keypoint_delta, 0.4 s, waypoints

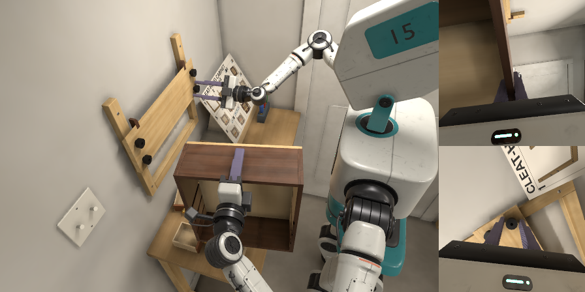R -164 641 985, -94 0 34, -22 76 -61, 42. L -7 546 503, 18 0 98, 0 -100 0, 12. Base. Camera 1040, -8 70 71, 99 11 0

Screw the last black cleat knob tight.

R501499499496515490504487512 L501498500501509500501485500
